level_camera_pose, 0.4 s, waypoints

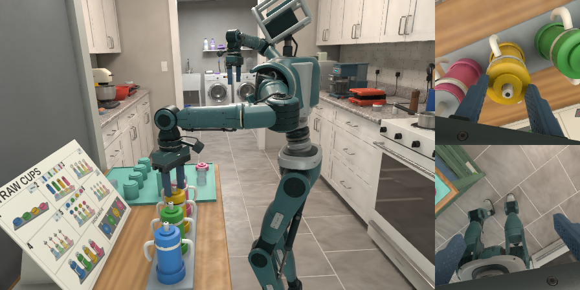R 79 150 1527, 0 100 0, 39 0 92, 110. L -138 378 792, 0 100 0, -54 0 -84, 46. Base. Camera 522, -1 30 95, 100 3 0
R520538632500600500539500592110 L466594448500600500446500416046 B500500500

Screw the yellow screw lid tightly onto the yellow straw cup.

L466594448500600500446500416019
